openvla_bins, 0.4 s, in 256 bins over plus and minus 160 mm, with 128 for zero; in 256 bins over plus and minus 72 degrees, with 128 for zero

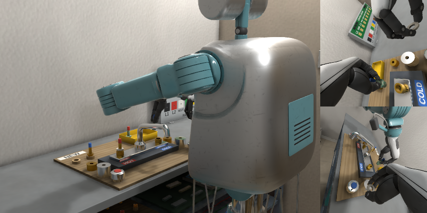R 152 47 1582, 0 97 23, -100 2 -7, 19, tips 16 30 124, 24 63 126, 7 64 125. L -21 52 1562, -28 93 24, 5 26 -96, 3, tips 15 -37 124, 24 -55 126, 6 -56 125. Base. Camera 546, 0 -97 -23

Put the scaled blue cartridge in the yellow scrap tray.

128 128 128 128 128 128 10 128 128 128 128 128 128 128 128 128 90 120 179 131 129 126 0 129 128 128 128 128 128 128 128 127 128 128 128
